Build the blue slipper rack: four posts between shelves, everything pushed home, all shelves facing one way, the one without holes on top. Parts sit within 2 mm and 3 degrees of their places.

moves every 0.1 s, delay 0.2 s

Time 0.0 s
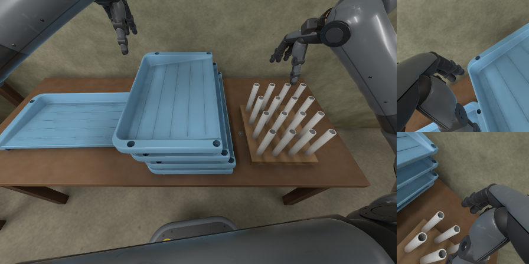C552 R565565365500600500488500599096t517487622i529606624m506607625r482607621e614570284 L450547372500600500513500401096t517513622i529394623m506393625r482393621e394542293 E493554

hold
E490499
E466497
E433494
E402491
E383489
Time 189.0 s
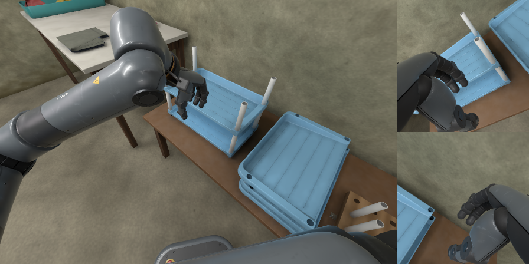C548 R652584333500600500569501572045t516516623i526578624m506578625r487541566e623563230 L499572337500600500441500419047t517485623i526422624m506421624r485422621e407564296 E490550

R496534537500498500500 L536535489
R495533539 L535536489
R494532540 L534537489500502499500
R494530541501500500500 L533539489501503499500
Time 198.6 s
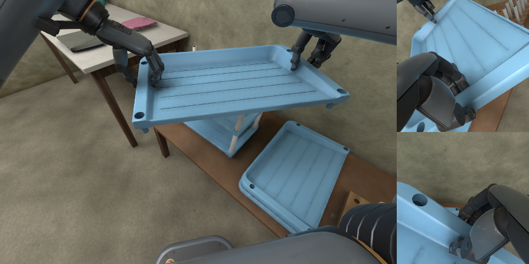C548 R578554369502600501599498514030t516521623i525567625m506567625r486542556e607516293 L464554346501600501401501484029t517476623i526429624m506429624r485430621e391550285 E490550

hold
B504500503
B511500507
B519500512
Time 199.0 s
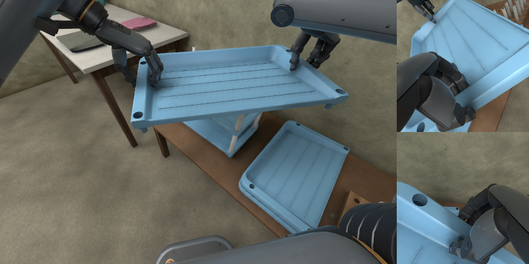C548 R578555369502600501599498514030t517521623i525567625m506567625r486542556e607517294 L464554346501600501401501484029t517476623i526429624m506429624r485430621e391550285 E490550

B527500517
B534501522
R498501502 L499501501 B541501526
Lt509451473r500509498 B547501529
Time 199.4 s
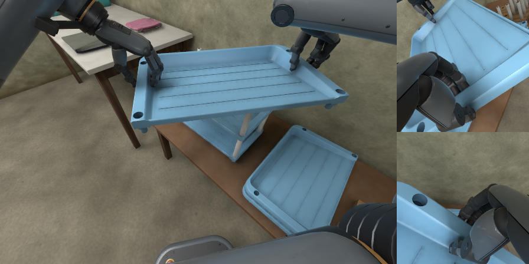C548 R578555369501600501599498514030t517521623i525567625m506567625r486542556e606517297 L463554346501600501401501484029t517476623i526430624m506429624r485430621e389550286 E490550

B553501531
R499501501 B557502536
B562502539
B566503540
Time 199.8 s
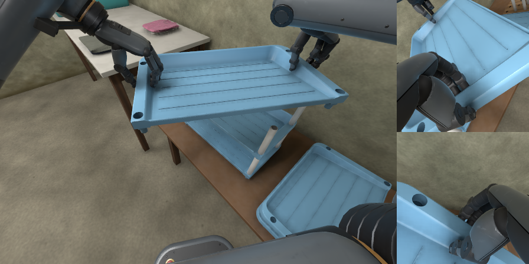C548 R578555370501600501599498514030t516521623i525567625m506567625r486542556e605517298 L463554346501600501401501484029t517476623i526429624m506429624r485430621e389550287 E490550

B569503541
B570503543
R498500500500500500500 B571503542
B572503543
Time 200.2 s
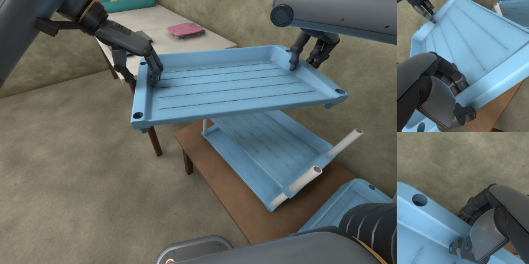C548 R578555369502600501599498514030t516521623i525567625m506567625r486542556e605517299 L463554346501600501401501484029t517476623i526429624m506429624r485430621e389550287 E490550

B571503543
B569503542
B567503540
R499499499 B564503538
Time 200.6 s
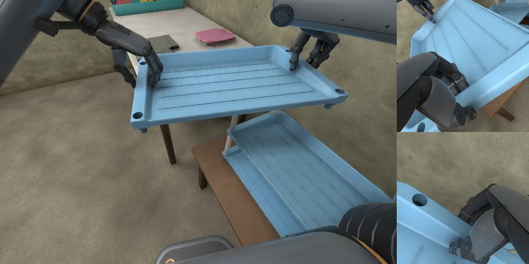C549 R578555369501600500599499514030t517521623i525567625m506567625r486542556e605516298 L463554346501600501401501484029t517476623i526429624m506429624r485430621e389550287 E490550

L500499499 B560502535
B555502532
B549502529
R500499498t510551474 B543502527
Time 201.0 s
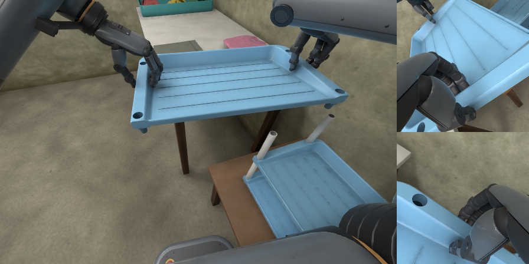C549 R578555369501600500599499514030t517521623i525567625m506567625r486542556e605516297 L463554346501600501401501484029t517476623i526429624m506429624r485430621e389550286 E490550

B536501521
B529501516
R502499498 L503498499 B522501512
B514501508
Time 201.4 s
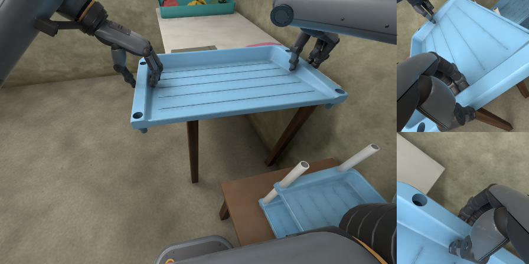C549 R578555369502600500599498514030t517521623i525567625m506567625r486542556e606516295 L463554346501600501401501484029t517476623i526429624m506429624r485430621e390550285 E490550

L501499498 B506501503
B501500499
B498501492
R500500499500501500500 B496501483
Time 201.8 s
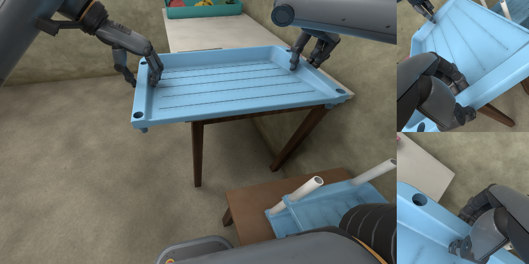C549 R578555369501600500599499514030t517521623i525567625m506567625r486542556e607516292 L464554346501600500401501484029t517476623i526429624m506429624r485430621e391550285 E490550

B495501474
L502499500 B494501467
R501499499 L502499500 B493501459
B492501451
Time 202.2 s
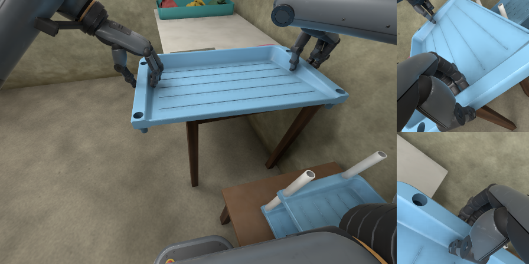C548 R578555369501600500599499514030t517521623i525567625m506567625r486542556e607517293 L464554346501600501401501484029t517476623i526429624m506429624r485430621e391550285 E490550

B491501445
R501500499 B490501439
B489501434
L501499500 B488501429
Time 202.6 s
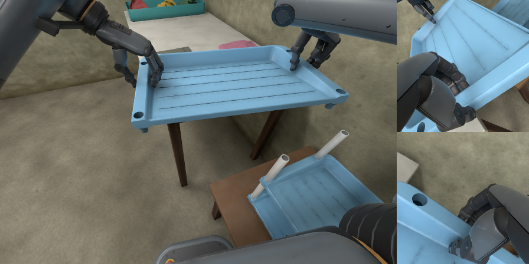C548 R578555369501600500599499514030t517521623i525567625m506567625r486542556e609517290 L464554346501600501401501484029t517476623i526429624m506429624r485430621e393550287 E490550

B487501425
L501499499 B487501422
R500499498 L501499499 B486502420
B486502419
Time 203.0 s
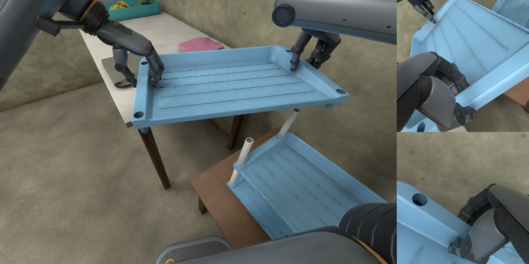C548 R578555369501600500599499514030t517521623i525567625m506567625r486542556e609517289 L464554346501600501401501484029t517476623i526429624m506429624r485430621e393550288 E490550

B486502419
B487502420
B487502421
B488502423
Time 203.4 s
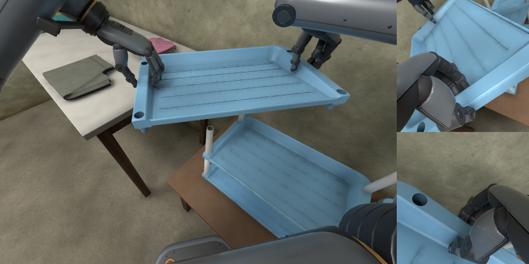C548 R579555369501600500599499514030t517521623i525567625m506567625r486542556e609517289 L464554346501600501401501484029t517476623i526429624m506429624r485430621e393550288 E490550

B488502426
B488502429
Lt508451474i498527490r500509497 B489502433
B490502439
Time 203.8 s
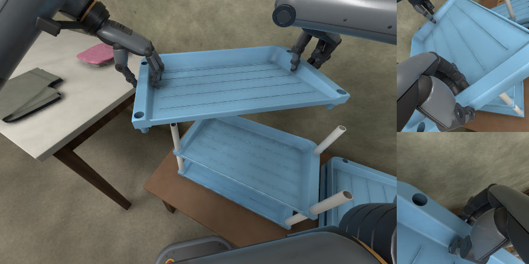C548 R579555369501600500599499514030t517521623i525567625m506567625r486542556e609517289 L464554346501600501401501484029t517476623i526429624m506429624r485430621e393550288 E490550

R498499500 B492502445
B493502452
L499499500 B494502458
R498499500 B495502465
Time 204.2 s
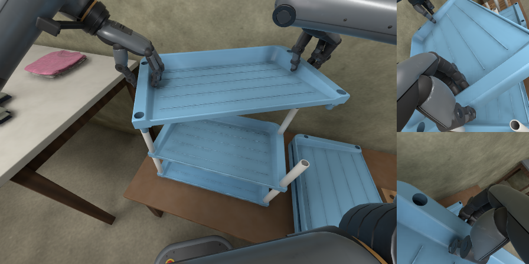C548 R578555369501600500599499514030t517521623i525567625m506567625r486542556e608517291 L464554346501600501401501484029t517476623i526429624m506429624r485430621e392550287 E490550

R498499500 L499499499 B496501473
B497501482
B499501489
R498499500
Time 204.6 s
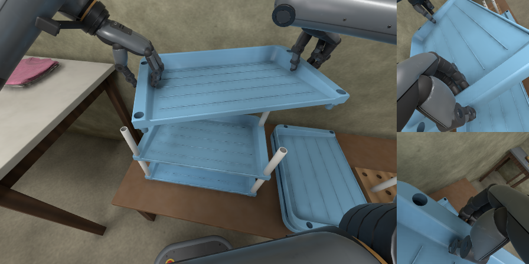C548 R578555369501600500599499514030t517521623i525567625m506567625r486542556e607517292 L464554346501600501401501484029t517476623i526429624m506429624r485430621e391550286 E490550

R498500501 L499500500
hold
hold
hold
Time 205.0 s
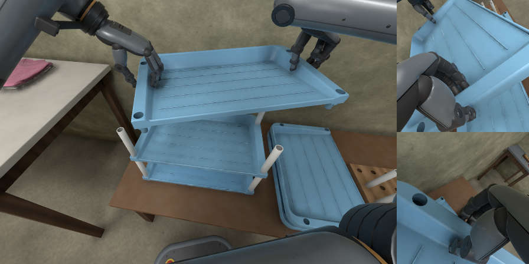C548 R578555369501600500599499514030t517521623i525567625m506567625r486542556e607517293 L464554346501600501401501484029t517476623i526429624m506429624r485430621e391550285 E490550

hold
hold
hold
R492502492500504500500e497493500 L490502507500504500500 B500500500
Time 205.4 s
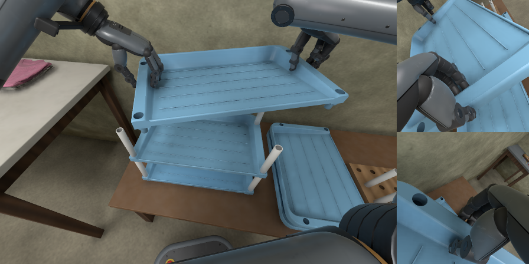C548 R578555369501600500599499514030t517521623i525567625m506567625r486542556e607517293 L464554346501600501401501484029t517476623i526429624m506429624r485430621e391550285 E490550

R483505483500508500500e493485499 L479505516500508500500
R475507477500512500500e489479500 L470507524500511500500
R470507473500515500500e485477502 L466507529500513499500
R467506474500516499500e481475505 L466505534501514499500
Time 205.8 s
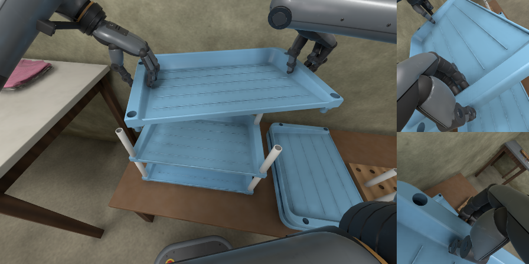C548 R573557365501600500600499507030t517521623i525567625m506567625r486542556e604511293 L457556351500600500400500492029t517476623i526429624m506429624r485430621e392550287 E490550

R468506477500515499500e479478507 L469506533501513500500
R479514486499510500500e482483505 L480513523501508501500
R491521495e487489504 L491521511500503500500
R498515499500502500500e493494502 L497515504
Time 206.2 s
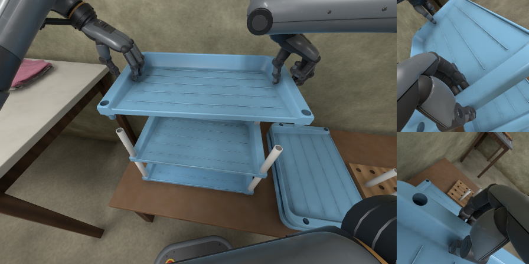C548 R560560355501600501599499487030t518521623i525567625m506567625r486542556e597503295 L444559364501600500401501512029t517475623i526429624m506429624r485430621e400548294 E490550

L499505501
hold
hold
Rt508552474i498470486m500471485
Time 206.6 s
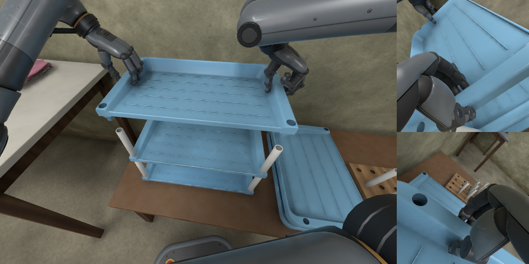C548 R559565354501600500599499485030t517520623i525566625m506566625r486542556e595501295 L443564366501600500401501514029t517475623i526429624m506429624r485430621e400549294 E490550

hold
hold
L499499500
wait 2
R503508498 L502507499501500500500
R505516495500501499500 L504515498
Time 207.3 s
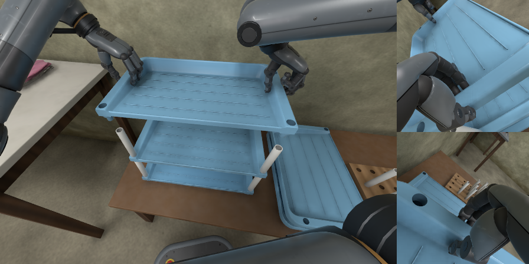C548 R559565354501600500599499485030t517520624i525566624m506566625r486542556e595501295 L443564366501600500401501514029t517475623i526429624m506429624r485430621e400549294 E490550

R505519495 L504519498500500500500
R504517497 L503517499
R502512498500501500500 L501512500
R501506499 L500506500
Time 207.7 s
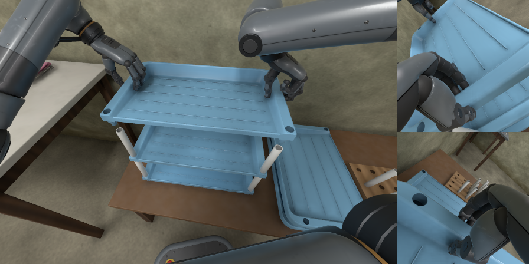C548 R560572353501600500599499485030t517520624i525566624m506566625r486542556e597503296 L444571365500600501401500515029t517475623i526429624m506429624r485430621e399554293 E490550

R501502499
hold
hold
hold
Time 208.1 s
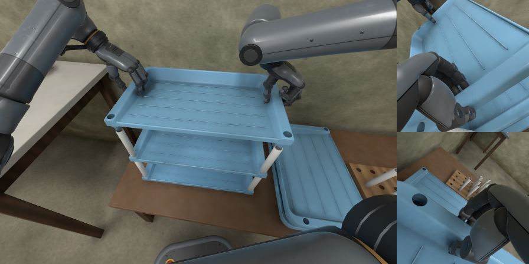C548 R561574353501600500599499484030t517520624i525566624m506566625r486542556e597504296 L445573365501600501401501515029t517475623i526429624m506429624r485430621e399554292 E490550

R501503500 L499502500
R501506499 L500505500
R501506499 L500506500
R501505499 L499505500
R500505499 L499504500
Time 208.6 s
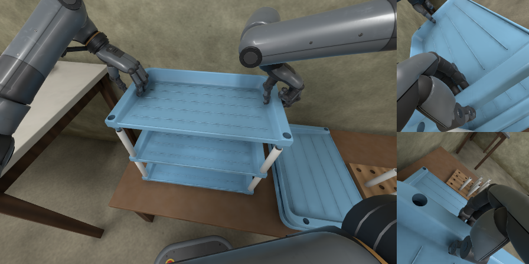C548 R561576353501600500599499484030t517520624i525566624m506566625r486542556e597504296 L445575365501600501401501515029t517475623i526429624m506429624r485430621e399556292 E490550

R500505500 L499504500
hold
hold
R501500499501501499500
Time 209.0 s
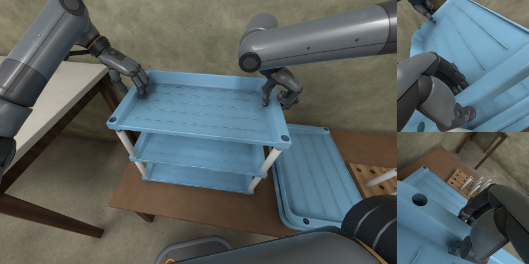C548 R561578353501600500599499484030t517520624i525566624m506566625r486542556e597505297 L445577366501600501401500515029t517475623i526429624m506429624r485430621e399556292 E490550

L500499499
hold
L499500500
R500504500 L499504500
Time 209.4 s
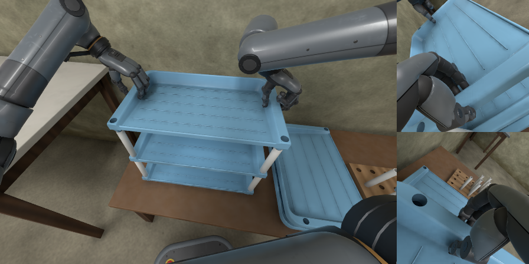C548 R561578353501600501599499484030t517520623i525566624m506566625r486542556e597505297 L445577365501600501401500515029t517475623i526429624m506429624r485430621e399557292 E490550

R500509500 L499508500
R500512500 L499511500
R500511499e496499504 L499511500
R500514499 L499513500
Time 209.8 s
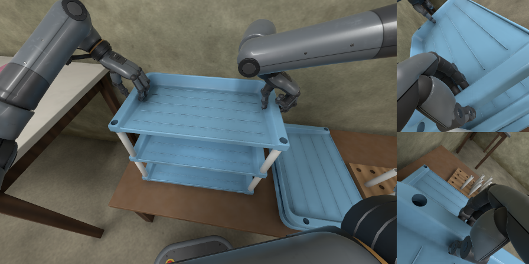C548 R561581353501600501599499484030t517520623i525566624m506566625r486542556e597506298 L445580366501600501401501515029t517475623i526429624m506429624r485430621e399558291 E490550

R501518500 L499518501
R501518500t507553473i498473488 L499518501499500500500t507451474i498528490m500517494r501508498
hold
R500502504499500500500 L500503505499500500500
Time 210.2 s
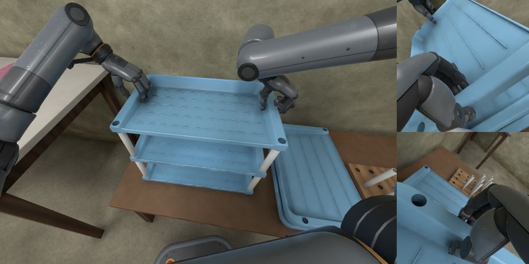C548 R561582354501600503599500484030t517519623i525565624m506566624r486542556e596506300 L445581367501600503401501515029t516475623i526429624m506429624r485430621e399559293 E490550

R500502504
R500503503500500499500
hold
L500503501
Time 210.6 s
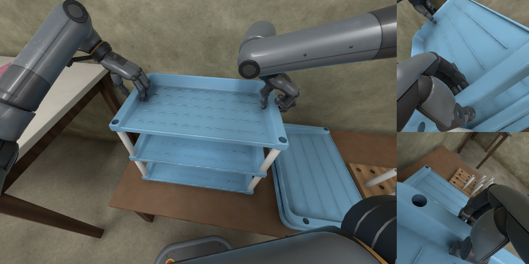C548 R561581354501600503599500484030t516519623i525565624m506566625r486542556e597505298 L445580366501600502401501515029t516475623i526429624m506429624r485429621e399558292 E490550

R500504502t504535489i499483495m500482493 L500504501t504468488i499518495m500510497r500505499
Rt501506499i500497499m500497499 L500505501t500494499i500503500m500502500r500501500
Rt500499500i500501500m500501500 Lt500501500i500499500m500499500r500499500
Rt500499500i500501500m500501500 L500506501t500501500i500499500m500499500r500498500
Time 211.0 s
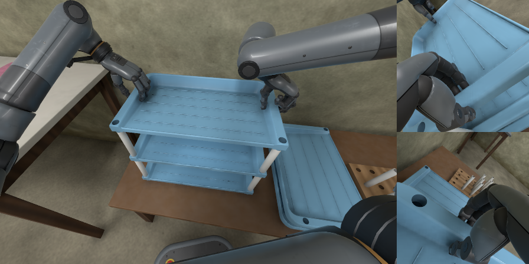C548 R561581354501600503599499484031t516518623i525566624m506566625r486542556e597505298 L445580367501600503401501515031t516476623i526429624m506429625r485429621e399559292 E490550

Rt500499500i500502500m500502500 Lt500501500i500498500m500498500r500498500
Rt500499500i500502500m500502500 Lt500501500i500498500m500498500r500497500
Rt501497500i501508500m500508500r500499503 Lt500509500i501493500m500493500r499493500
Rt501496500i501510500m500510500r500498506 Li501491500m500492500
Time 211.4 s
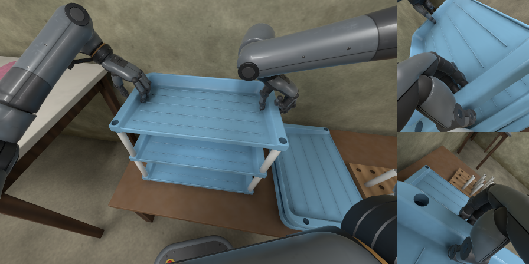C548 R561582354501600502599499484037t516515623i525568624m506569625r486542556e596505298 L445582366501600502401501515036t516479623i526426624m506426625r485426621e399559291 E490550

R500495500t501499500i501507500r500498508 L500494500t501505500i501494500m500496500r500497500
R500482500t500501500 L500481500i500499500m500501500
R501468501t500505500i500499500m500498499r500500505 L500467500500499500500t500499500i500503500
R506458502499498500500t500510500i500496500m500494499r500500501 L500458499499498500500t500499500i500504500
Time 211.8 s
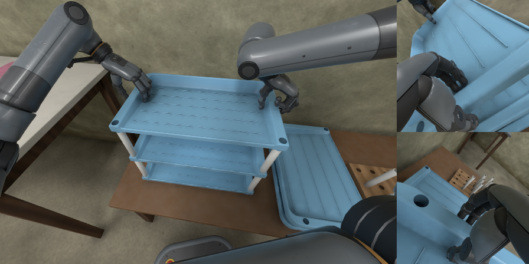C548 R561579354501600503599499484048t517513623i526577625m506578625r487540564e597505297 L445578366501600502401501515050t517486623i527418624m506420625r485421621e399557291 E490550

R516460506499495501500t500503500i500499500m500499500r500500502e510495485 L499461498499495501500
R532476512498492501500m500501500r500500501 L498476497498490501500
R544490517498489500500m500502500 L496490496498486501500
R549496519499488500500 L496497495499484501500
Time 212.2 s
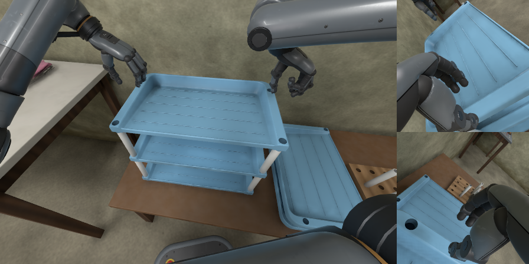C548 R568565357500600501600500491040t517519623i526576625m506576624r487540567e601504291 L444564366500600501400500506047t517485623i526422624m506422625r485421621e399551293 E490550

R549496519500487500500 L496498495500484500500
R549497518500487499500 L495498494500485500500
R548498518501488499500 L495497494500486500500
R548498519501488499500 L496498495500486499500e486500485
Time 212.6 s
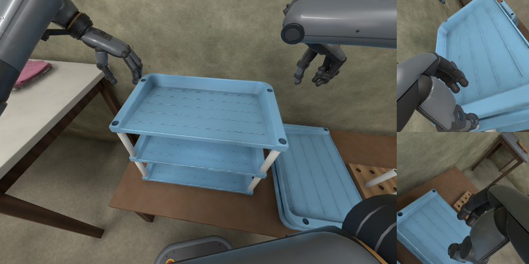C548 R589563365500600499600501509042t517518623i526576625m506576624r487540567e610511284 L442563363499600500402499483047t517485623i526422624m506422625r485421621e393553287 E490550

R549499519501488499500 L495499496500486500500
R549499519501488500500 L495500495500486500500
R546499518501489500500 L496499495500486500500
R539500516501490499500 L496500495500488500500
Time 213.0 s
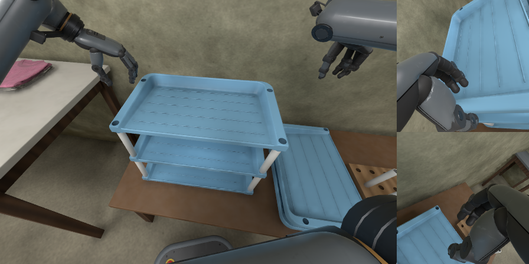C548 R610562373500600499596501527042t517518623i526576625m506576624r487540567e614516279 L440562361500600500407500462046t517485623i526422624m506422625r485421621e387553281 E490550

R529500512501493499500 L497500497500492500500
R515500506
R504500502501499500500
hold
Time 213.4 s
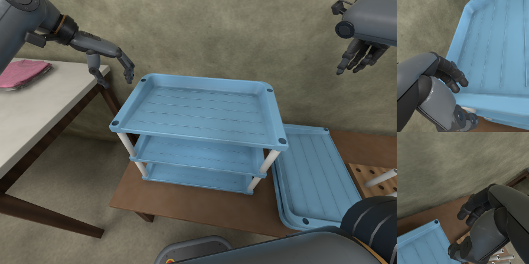C548 R623562377500600500593500536042t517518623i526576625m506576624r487540567e615518278 L439562360500600500413500451046t517485623i526422624m506422625r485421621e385553278 E490550

hold
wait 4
E495500
E474500
E443500
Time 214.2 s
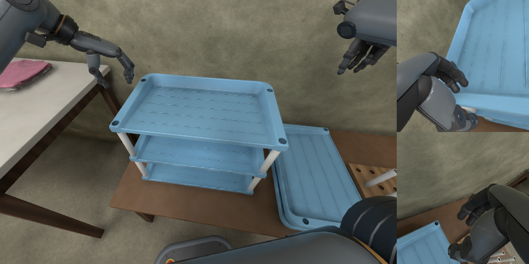C548 R623562378500600500593500537042t517518623i526576625m506576624r487540567e615518278 L439562360500600500413500451046t517485623i526422624m506422625r485421621e385553278 E490550

E410500
E389500
E384500
E398500
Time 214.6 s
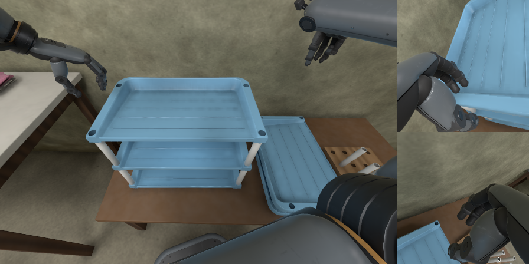C548 R583562404500600500581500559042t517518623i526576625m506576624r487540567e601518305 L410562341500600500428500431046t517485623i526422624m506422625r485421621e378553248 E475550

E429500
hold
hold
hold
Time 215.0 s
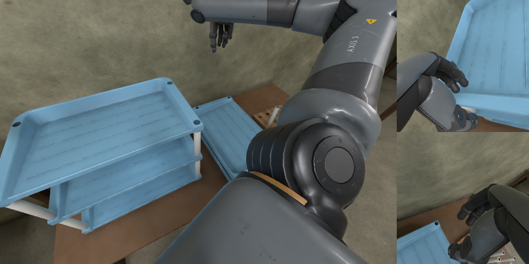C548 R509562423500600500551500586042t517518623i526576625m506576624r487540567e565518340 L375562296500600500462500408046t517485623i526422624m506422625r485421621e383553198 E452550

hold
hold
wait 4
Re501506502
R499501500
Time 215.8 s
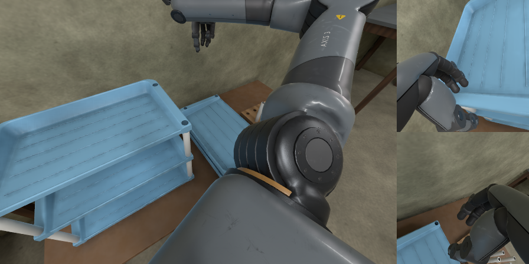C548 R503562424500600500548500588042t517518623i526576625m506576624r487540567e562518342 L373562292500600500465500406046t517485623i526422624m506422625r485421621e385553195 E450550

Re501507502
hold
Re501507502
hold
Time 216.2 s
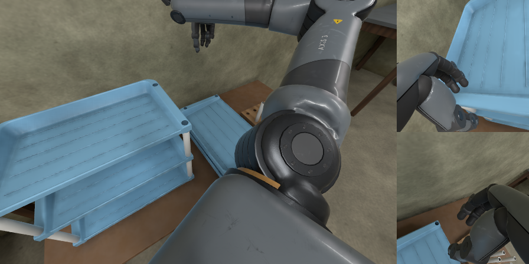C548 R503562424500600500548500588042t517518623i526576625m506576624r487540567e562521343 L373562292500600500465500406046t517485623i526422624m506422625r485421621e385553194 E450550

Re501507502
hold
Re501507502
hold
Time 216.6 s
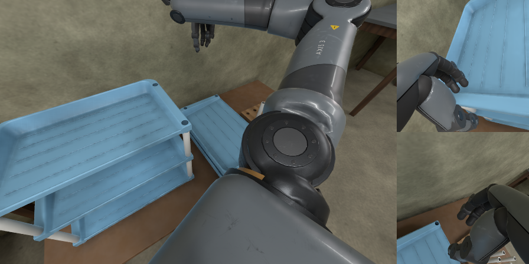C548 R503562424500600500548500588042t517518623i526576625m506576624r487540567e562523344 L373562292500600500465500406046t517485623i526422624m506422625r485421621e385553195 E450550

R501501499e500509503
Re500510503
R501501500
Re500510503
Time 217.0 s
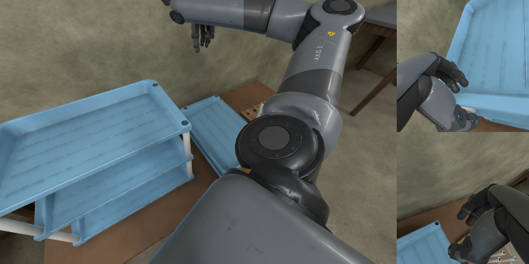C548 R503562423500600500548500588042t517518623i526576625m506576624r487540567e562527345 L373562292500600500465500406046t517485623i526422624m506422625r485421621e385553195 E450550

Re499513504
Re499515504
Re498517505
Re498520505
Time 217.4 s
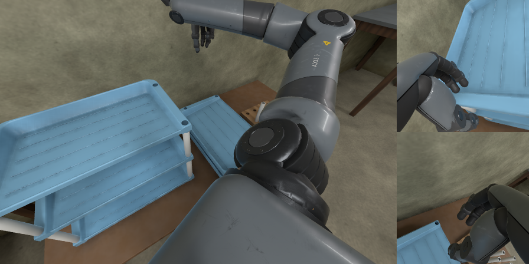C548 R503561424500600500548500588042t517518623i526576625m506576624r487540567e562531346 L373562292500600500465500406046t517485623i526422624m506422625r485421621e385553195 E450550

Re496523506
Re495528506
Re491531507
R501501500e492525506
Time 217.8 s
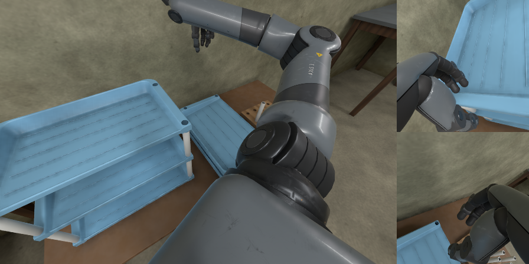C548 R503561423500600500548500588042t517518623i526576625m506576624r487540567e561538348 L373562292500600500465500406046t517485623i526422624m506422625r485421621e385553195 E450550

hold
hold
hold
B499500502
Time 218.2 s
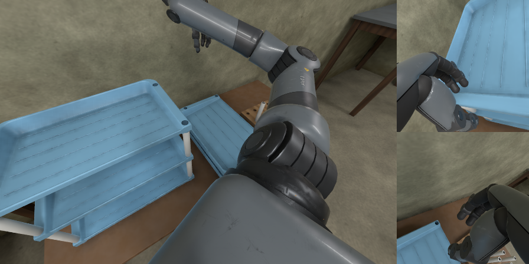C548 R503562423500600500548500588042t517518623i526576625m506576624r487540567e559548350 L373562292500600500465500406046t517485623i526422624m506422625r485421621e385553194 E450550

B496500510
R500499500 B491500523
R499498499 B484499539
L500499497 B479499552
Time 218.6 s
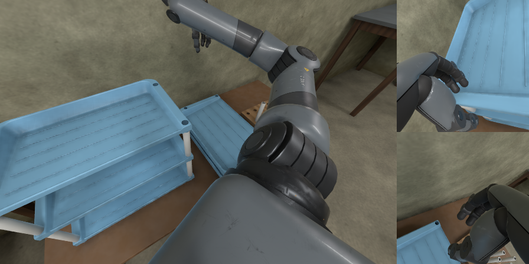C549 R503562423500600500548500588042t517518623i526576625m506576624r487540567e558548349 L373562292500600499465499406046t517485623i526422624m506422625r485421621e386553192 E450550

R499498497 L500499496501499500500 B475499562
B472498567
R500500500 B470498574
R500500500 B469498576
